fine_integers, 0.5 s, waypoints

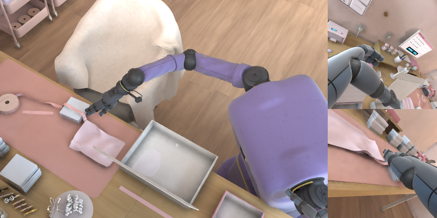R 772 -339 19, 22 4 -98, 96 18 22, 27, tips 51 88 63, 26 130 84, 7 130 84. L 393 307 397, 66 -71 -22, -66 -70 28, 83, tips 17 11 104, 26 -92 107, 7 -92 107. Camera 831 490 1287, -20 -52 -83, -97 24 8
77160,-33928,1865,19084,22995,2551,2665,5085,8798,6340,2632,13023,8427,718,13023,8427,39339,30676,39695,19697,-5303,13853,8260,1675,1078,10424,2632,-9176,10656,718,-9176,10656

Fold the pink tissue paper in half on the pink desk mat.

80274,-28666,659,18116,24480,1790,2661,5086,8769,6378,2632,13038,8444,718,13038,8444,39354,30709,39653,19686,-5322,13844,8260,1674,1077,10424,2632,-9175,10657,718,-9175,10657
